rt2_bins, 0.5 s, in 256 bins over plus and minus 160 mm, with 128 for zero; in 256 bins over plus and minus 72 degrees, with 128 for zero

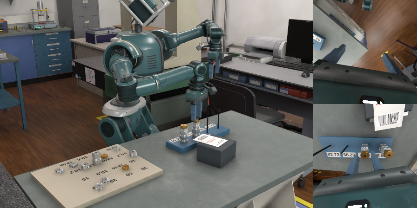R 428 -267 127, 0 1 -100, -17 -98 -1, 35. L 381 169 210, 0 0 -100, 0 100 0, 110. Base. Camera 879 -1665 678, -39 86 -32, 91 41 -1

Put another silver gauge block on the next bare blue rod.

0 110 103 164 127 128 138 173 128 128 128 128 128 128 0 128 128 128
